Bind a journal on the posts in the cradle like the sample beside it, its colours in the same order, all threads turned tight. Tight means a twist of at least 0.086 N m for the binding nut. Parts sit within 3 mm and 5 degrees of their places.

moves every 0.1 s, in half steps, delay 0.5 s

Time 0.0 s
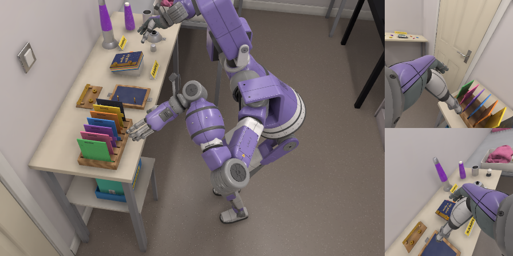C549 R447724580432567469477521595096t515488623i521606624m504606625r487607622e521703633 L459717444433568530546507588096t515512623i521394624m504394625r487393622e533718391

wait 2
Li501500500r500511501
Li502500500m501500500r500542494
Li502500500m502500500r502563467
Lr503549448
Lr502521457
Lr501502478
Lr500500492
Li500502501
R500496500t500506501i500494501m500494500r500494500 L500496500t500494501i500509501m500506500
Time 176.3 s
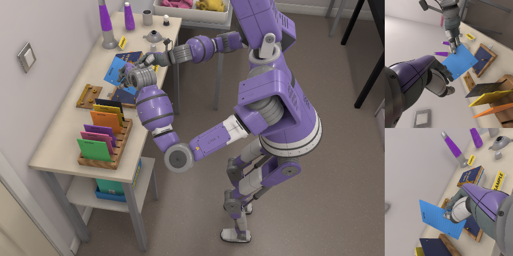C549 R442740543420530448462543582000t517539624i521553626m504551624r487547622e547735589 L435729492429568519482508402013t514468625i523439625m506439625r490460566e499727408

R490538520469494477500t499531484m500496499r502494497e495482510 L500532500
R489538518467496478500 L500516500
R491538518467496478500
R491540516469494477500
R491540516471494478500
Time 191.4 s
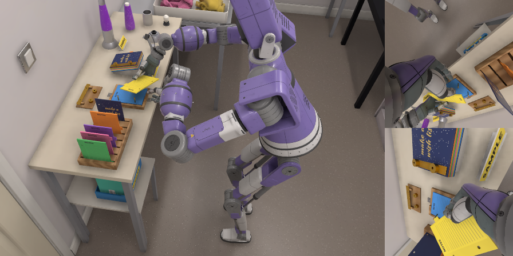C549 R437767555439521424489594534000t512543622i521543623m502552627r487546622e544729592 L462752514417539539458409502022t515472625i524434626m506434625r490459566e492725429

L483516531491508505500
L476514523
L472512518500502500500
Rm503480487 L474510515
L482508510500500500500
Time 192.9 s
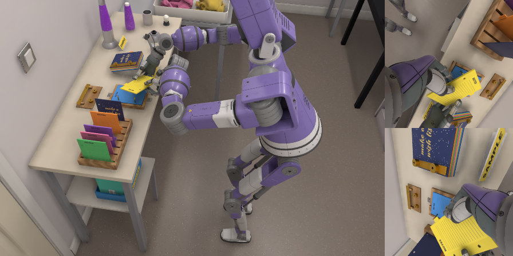C549 R437767555439521424489594534000t512543622i521543623m503552627r487546621e544729592 L454761535420537547477408533007t515464625i524442626m506442625r490459566e491721452

Rt506526487m503479486r502496498 Lt503469487i497512494m499509494r500500497
Lt505461480i495517492m499514491
Rm503478486r501498499 Lt505464481m499515491r500500497
Lr500500497
Rt507528485m503479486r499500500
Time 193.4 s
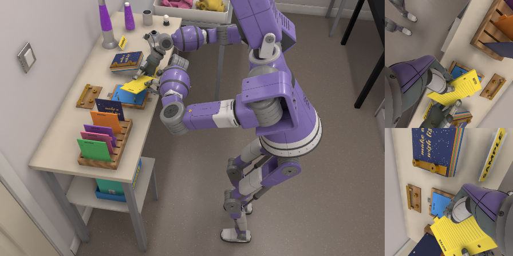C549 R437767555439521424489594534000t512543622i521543623m503552627r487546621e544729592 L454761535420537547477408533001t515463625i524447626m506447626r490459566e491721452

Li490517492r500500497
hold
Li491518491r500499497
Rm503478486
Rt506527487m503477485r501499500
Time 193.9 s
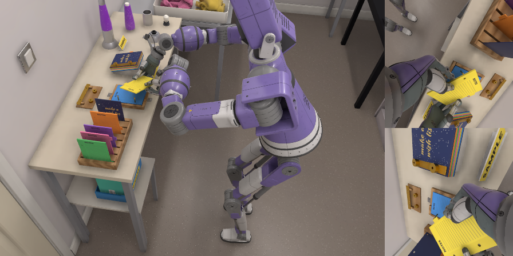C549 R437767555439520424489594534000t512543622i521543623m503552627r487547622e544729592 L454761535420537547477408533000t515460625i528448625m505446625r490459560e491721452

Lt506466482r500499499
hold
hold
Rt503514494i499492496m502488493
Rt500500499i500499500m500499500r499500500
Rt500499500i501500500m499501500r500501500
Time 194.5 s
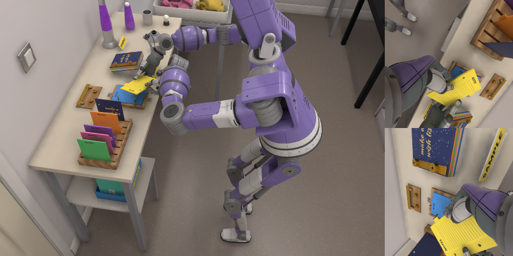C549 R437767555439521424489594534000t512543622i521543623m503552627r487547622e544729592 L454761535420537547477408533000t515459624i521446626m505446625r490458557e491721452

Rt502500500i502501501m499501500r500502500
Rt502499500i500502501m500501499r500503500
Rt502498500i500502500m500501499r500503500 Lt504466482r500499499
Rt503491501i501515502m500510499r500513500
Rt504485502i501518502m500513498r500516500
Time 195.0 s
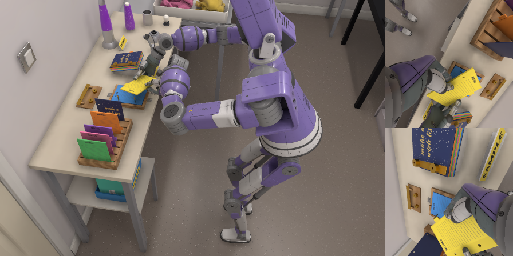C549 R437767555439521424489594534000t510540622i521544623m503554628r487547622e544729592 L454761535420537547477408533000t515459624i521446626m505447625r490458556e491721452

Rt504488502i500518501m501510498r500513500
Rt502495501m501503499r500507500
Rt501500500
Ri500502500
Rm500499500
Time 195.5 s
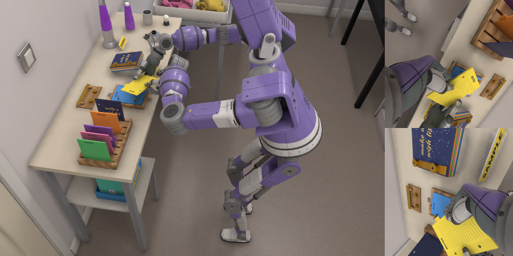C549 R437767555439521424489594534013t513532623i522555625m503564626r487560622e544729592 L454761535420537547477408533000t515460624i521446626m505447625r490457556e491721452

Lt503466482
R498500501
R497500503
R495502504
R495502504
R497500503 L502498499
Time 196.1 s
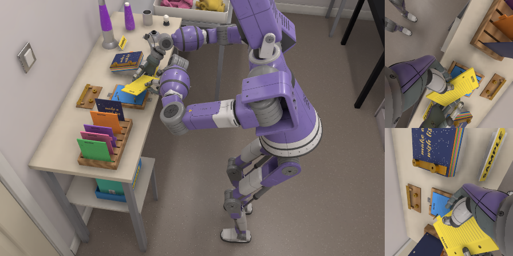C549 R437767555439521424489594534024t515527624i521566626m504567625r487567622e544729592 L454761535420537547477408533000t515460624i521446626m505447625r490457556e491721452

R498496501 L504496499
R497494503 L507490496
R497490503 L511484490t502466483
R497488503 L514480487
R496486506 L517478488
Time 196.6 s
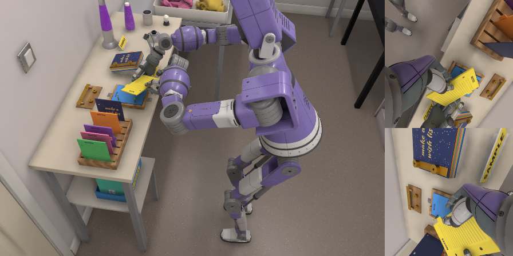C549 R436767556439521424489594534024t515527624i521566626m504566625r487567622e543729592 L454761535420537547477408533000t515460624i521446626m505447625r490457556e491721452

R496486508 L515480488500502500500
R499486511498496501500 L513484487503504501500
R506486513497490499500 L504488488505510502500
R512486517495484498500 L499492492509516501500
R515484518493480498500 L493496492511520502500
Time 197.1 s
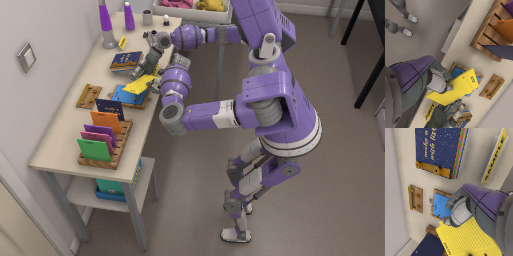C549 R436765557439521424489594534024t515527624i521566626m504566625r487567622e543728592 L457757533420537547477408533000t514460624i521446626m505447625r490457556e490720449

R517486519493478498500 L491498492511522502500
R518486517493478498500 L491498492511524502500
R520486516493478498500 L489498493511524502500
R522486514493478498500 L489502493513524502500
R522488509493476498500 L489502493513524502500
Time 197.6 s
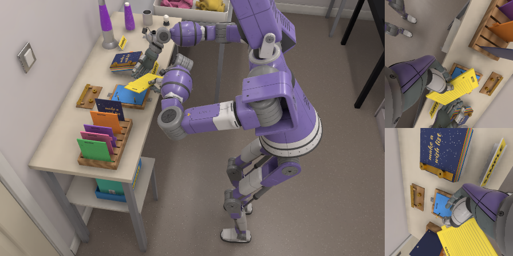C549 R438760560447518417487595529024t515527624i521566626m504566625r487567622e542726593 L459754531425533557482406530000t514460625i521446626m505447625r490457556e489719441

R522488507493478498500 L489504493511524502500
R523488505492478496500 L487506494511524502500
R522492503492478496500 L488506496513524502500t502466482i498519491
R522492501492478496500 L489506498511522502500
R517494500495482498500 L489504498510518503500
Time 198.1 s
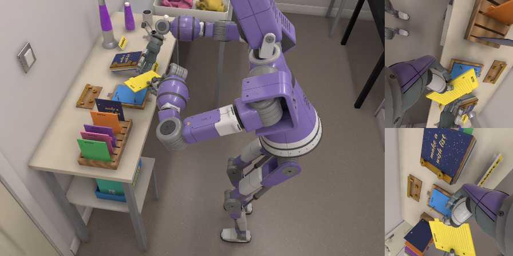C549 R443757564463514408484596521024t515527624i521566626m504566625r487567622e540724593 L457753530437525574489403523000t514460625i521446626m505447625r490457556e489720429

R513494500496488499500 L491502499507512502500t502466482i495515493
R508498499497492499500 L496500499504508501500
hold
Li498517492
hold
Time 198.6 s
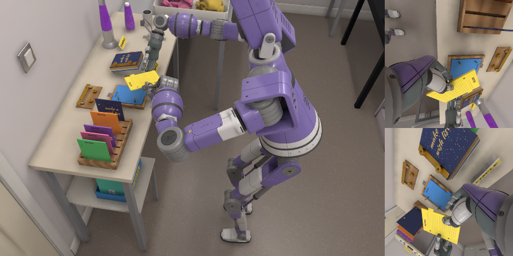C549 R450754564483508402484598511024t515527624i521566626m504566625r487567622e536723592 L454754529453516587495401515000t514460625i525448625m505446625r490457556e490720421

Lt505467482i500519491
R499502498496500501500 Li502520491m500516491
R500510494492502503500
R500518487486502503500 Li498516493
R500524481480502505500 Lt507466483i497511495m497518490
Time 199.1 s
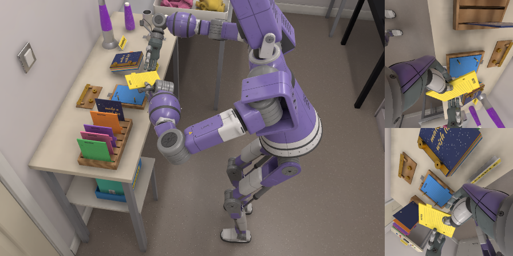C549 R451754564487507401484598509024t515527624i521566626m504566625r487567622e535722591 L454754529458513590496401512000t510459624i517447625m505446625r490457556e491719419

R498522475482502504500 Lt509466483i496508496m496519489
R498512469488502502500e504514494 Lt512467483m496520488
R497502467t500504500i500494500m500495500r500494500 Lt513467483i498509495
R497500472
R498500482i500494500m500496501r500494500 Lt514467483m496521487
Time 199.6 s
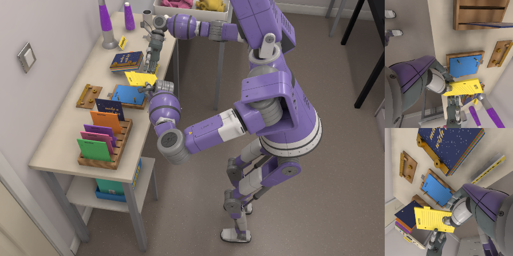C549 R451756562486498401482598500024t515527624i521566626m504566625r487567622e535726589 L454754529458513590496401513000t508459623i525452624m508444626r490457556e490719419

Rt500503501i500494500m500496501r500494500
Rt500503500i500494499m500496500r500494500 Lt515466483i497508497
Rt500504500i500493499m500495500r500494500
Rt500506500i500494500m500496501r500494500 Lt515466482m497522487
Rm500497501 Li497512495
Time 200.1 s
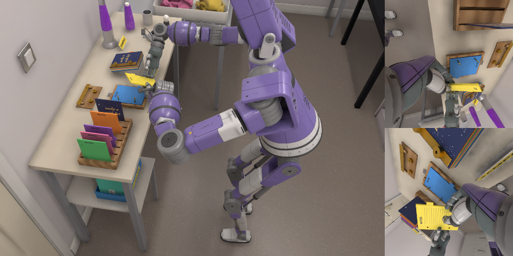C549 R450758556485493401481598495015t515531624i521561626m504561625r487561622e536728588 L453754529457514589496401513000t508459623i524452624m508444625r490457556e491719419

Rt500505500m500498501
Rt500506500 Lt515465482i496513494m499520489
Rt500505499i499497499m500499500
Rt501514495i499492497m500497499r500501500
Rm500497498 Lt507481493i499507497m500510495
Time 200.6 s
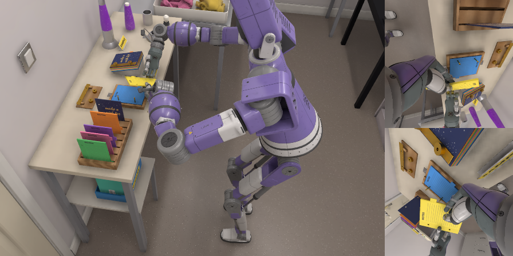C549 R450758555486492401481598495000t515536625i521552626m504551625r487552622e536728588 L454754529458514590496401513000t510460624i524449625m506444625r490457556e490719420

Rt501506498i500495498m500499499 Lt499500500i501501500m500499500
Rt501501500i500497499m500501500 L500500500t499501500i501499500
Rt501502499 Lt500501500i501499500m499498500
Lt501501499i500498499m500498500
Rm500499500 Lt501501499i500498500m500497500
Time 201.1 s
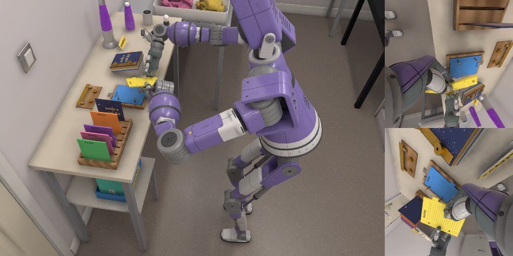C549 R450758555486492401481598495000t515542624i521551626m504549625r488549621e536728588 L454754529458514590496401513000t512460624i522448625m506444625r490457556e490719420

Rt501504499 Lt502507499i501491499m500492500r500502504
R500500500 Lt503507500i500490500m500491500r500503506
Lt503506500m501493500r500503507
Lt502501500i499499500m501498500r500501506
Rt501503499 Lt501498500m500502500r500500504
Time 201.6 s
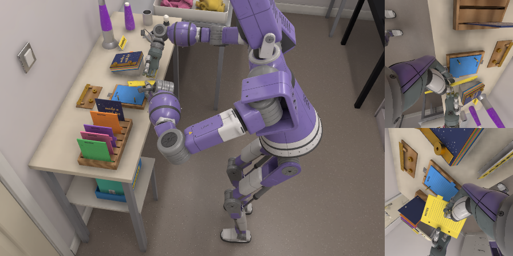C549 R450758555486492401481598495000t515541624i522551626m504550625r487551622e536728588 L454754529458513590496401512006t511464625i524445625m506441625r490457556e491719419

Lm500504500
L502500495i500501500m500504500r500500501
L508498487m500504500
L514496472502500499500
L517492456503496497500
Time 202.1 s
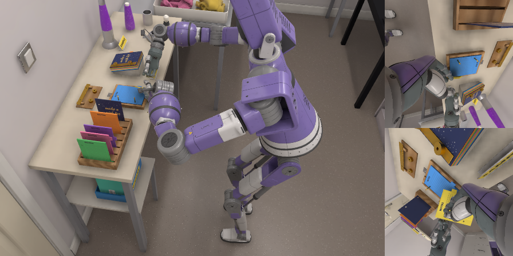C549 R450758555486492401481598495000t515541624i522551626m504550625r487551622e536728588 L454754529458513590496401512022t515471624i524436625m506432625r490460564e491719419

R497500499500502500500 L517488445507492489500e522506446
R496500499503506501500 L514486442512484481500e525506443
R492500501508512499500 L510484442516478473500t500499500m500501500e527504444
R485502501513518500500 L505480441519472468500t501492498i499504499m500504499r500500499e527500444
R481502500516524499500 L503478442522470465500t500498500i500501500m500501500r500500501
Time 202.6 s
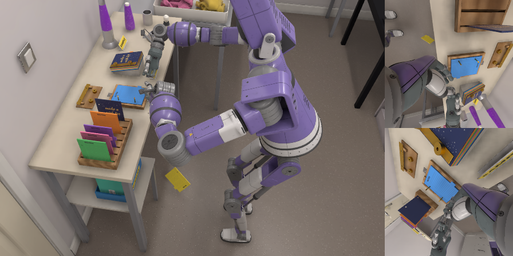C549 R450758555486492401481598495000t515541624i522551626m504549625r487551622e536728588 L456754525457512590495401512016t515469624i524438625m506438625r490460566e492719413

R480504498516528499500 L503480442524468464500t501492498i499504499m500504499r500500499
R481500500516528499500 L503478442522470465500t499503501i500500501m500499501r500500501
R481502500516528499500 L503478442522470465500
R479502501517530500500 L501476441524468464500
R478504499517530500500 L501478442524468464500m500499500
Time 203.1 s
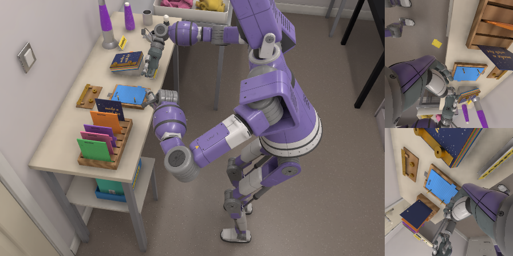C549 R447758555476499403481598503000t515541624i522551626m504549625r487551622e540728591 L458749509444512582473404496010t516465623i523440625m506440625r490460565e499720399

R480504498515526501500 L498480444522470465500
R482508498515522499500 L491482444522470465500
R487518498510518499500 L483484444522468465500
R491526499506510498500 L476488447522468465500
R498528501502504499500 L469492447522470465500
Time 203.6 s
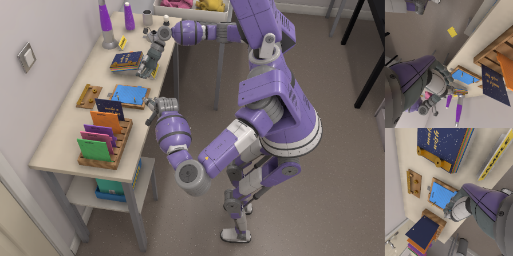C549 R440759555449514415485596525000t515541624i522551626m504549625r487551622e544727594 L458743491425519564448423462012t515467624i523440626m506439626r490460566e508717386

R500522500 L463494447524470464500
R500514500 L461494448522468465500
L463494447522468465500
R500502500 L460494446522468465500
L460494446522468465500
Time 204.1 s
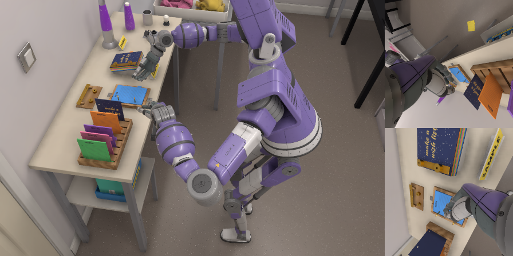C549 R437764555439521424490593534000t515541624i522551626m504549625r487551622e544728593 L454740478418532548443449436013t515467624i523440626m506439625r490460566e516713377

L461496448522470465500
L461496448522470467500
Rt500503499 L461500454519472470500
L463510466515478476500
Rt501504499 L463520483509486484500
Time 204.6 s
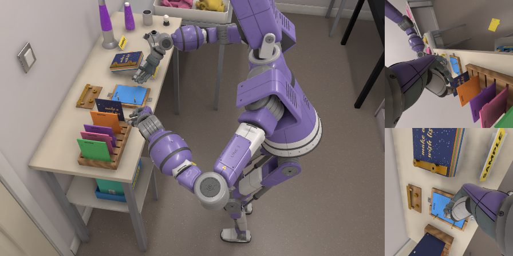C549 R437766555439521424489593534000t515541624i522551626m504549625r487551622e544728593 L444739463420550533453482413013t515467624i523440626m506439625r490460566e520710373

Rt501504499 L465530497e481514519
L472532503501498497500e481512519
L479524505
Rt501503499 L489514504
Rt500503499i499498499
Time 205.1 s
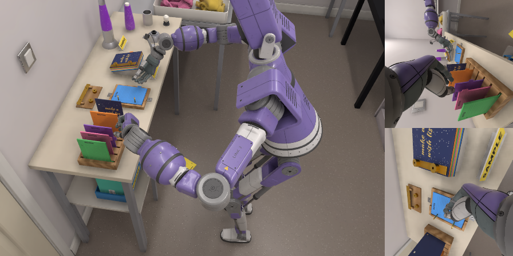C549 R437766555439521424489593534000t515541624i522551626m504549625r487551622e544728593 L434740451429566525474508404013t515467624i523440626m506439625r490460566e519711374

L500502500
hold
Ri500497499
R507492502t501504499i500496499
R518476504
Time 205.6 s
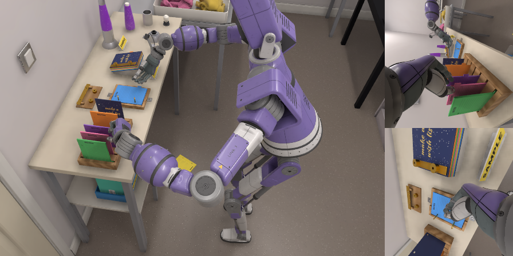C549 R437766555439521424490593534000t515541624i522551626m504549625r487551622e544728592 L429746452430567525475510404013t515467624i523440626m506439625r490460566e516714377

R528462507
R532458508t501503499i500497499
R525468506t501502499
R513484502
Rt501504499i499497499
hold
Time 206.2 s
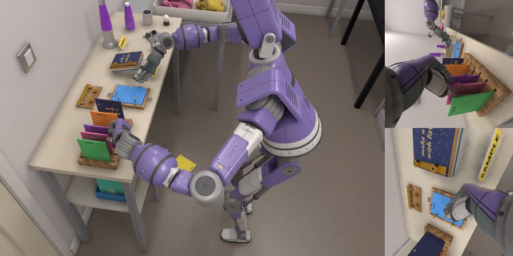C549 R440763556439521424489593534000t514541624i521551626m504550625r487551622e547726595 L429747452430567525475510404013t515467624i523440626m506439625r490460566e516714377

hold
Rt501503499
Ri500497499
R506496500t500502499i500498499 L504496499
R519492500t500503499i500498499e515484514 L512492498
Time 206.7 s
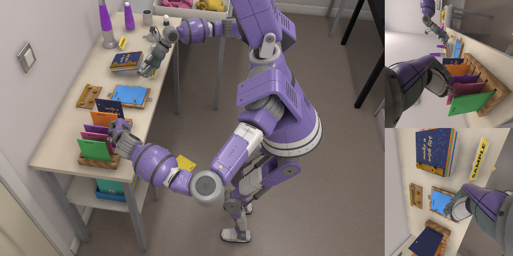C549 R444758557439521424490593534000t515541624i521551626m504549625r487551622e550724598 L429747452430567525475509404013t515467624i523440626m506439625r490460566e516714377

R537484498t501504499i500497499 L525484493
R558476495 L543476490500498500500
R564472495 L552476491502494495500
R554478496i499497499 L556488496507488489500
R531486498 L553502501511482483500
R513494500 L550514504513478476500
L551522506514474474500
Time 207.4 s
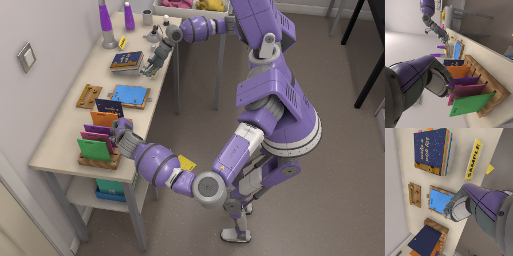C549 R451755556438521424490593534000t515541624i522551626m504549625r487551622e556719602 L434743451429567524476509403013t515467624i523440626m506439625r490460566e519711374

L551524508514472474500
L551526508514472474500
Rt501503499 L549526508516472473500
L549526508516472471500
L549524507514472472500
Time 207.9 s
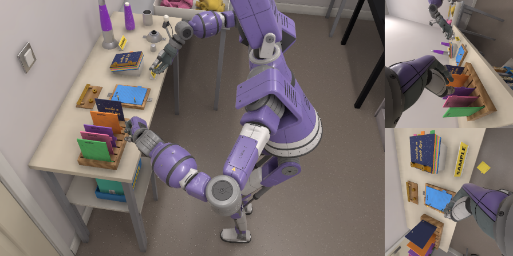C549 R459751556439521424490593534000t515541624i521551626m504549625r487551622e563714605 L448745451437575519496521402013t515467624i523440626m506439625r490460566e528705367

L547524507514472474500
L545526508516472473500
L539530508516472473500
L528536507514470472500
L517538511514472474500
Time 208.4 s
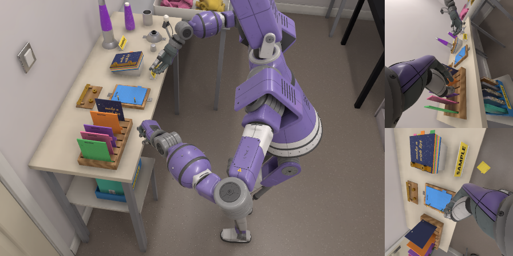C549 R459751556439521424489593534000t515541624i521551626m504549625r487551622e563714605 L462752452452587515526531408013t515467624i523440626m506439625r490460566e534704364

L508542512516472473500
L504544511516472473500
L500544513514470474500e495542516
L500544513514472474500
L502544512514472474500
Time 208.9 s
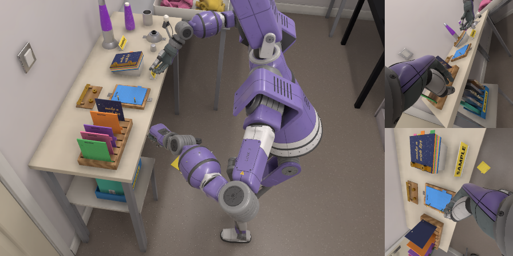C549 R459751556439521424489593534000t515541624i521551626m504549625r487551622e563714605 L471760455470594518555532423013t515467624i523440626m506439625r490460566e537709365

L502546512514472472500
L502544512512472475500
L502546512514472474500
L502546512515472476500
L502546512514472474500
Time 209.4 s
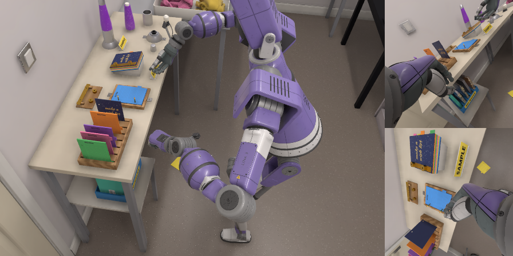C549 R459751556439521424490593534000t515541624i521551626m504549625r487551622e563714605 L473773459489596527582524448013t515467624i523440626m506439625r490460566e536720369

L504546511514472474500
L502544512514472474500
L504546511514472474500
L502546512514472474500
L504546511514472474500
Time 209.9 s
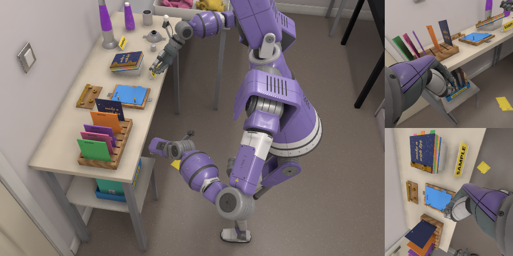C549 R459751556439521424489593534000t515541624i521551626m504549625r487551622e563714605 L474784462502593537595509471013t515467624i523440626m506439625r490460566e538731375

L504546511514472474500
L504548511514472474500
L503546509513472476500
L503542509513474476500
L503538509512478479500
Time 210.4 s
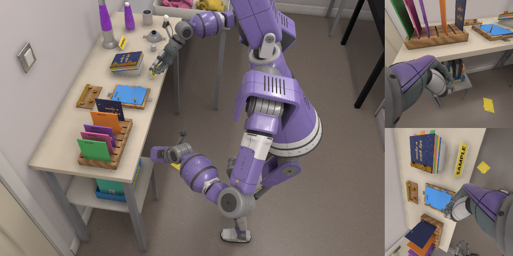C549 R459751556439521424490593534000t515541624i521551626m504549625r487551622e563714605 L475796466513585551599488495013t515467624i523440626m506439625r490460566e541741382

Rt500503499 L502528506507484485500
L501516504503490490500
L501506502
L500502500500498500500
hold
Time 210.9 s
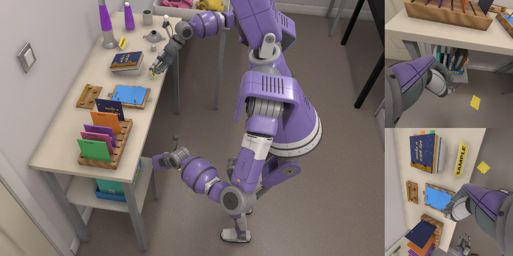C549 R459751556439521424490593534000t515541624i521551626m504549625r487551622e563714605 L476807469517574565593466516013t515467624i523440626m506439625r490460566e543748389

L500500500
hold
hold
Rt501503499 B499499501
B497497505
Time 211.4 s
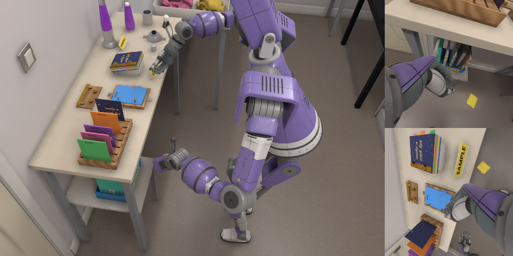C549 R459751556439521424489593534000t514541624i521551626m504549625r487551622e563714605 L476809469516573567590462520013t515467624i523440626m506439625r490460566e544750391

B495494512
B492491519
B489487527
B486483534
B483480540
B481476547
B479473552
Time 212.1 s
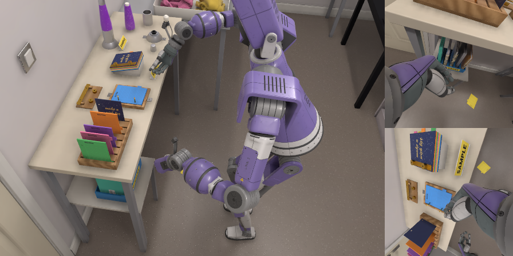C549 R459751553442521421488593534000t514541624i521551626m504549625r487551622e561714607 L480809468514573567589462523013t515467624i523440626m506439625r490460566e549750391

B477471558
B474468564
B473466568
B471463571
B470461574
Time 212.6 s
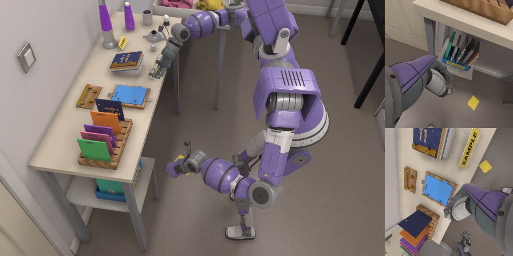C549 R459751544456521413483593531000t514541624i521551626m504549625r487551622e552714613 L494809463502573569584462538013t515467624i523440626m506439625r490460566e573750398

B469460578
B469459580
B468458581
B468457582
B468457583
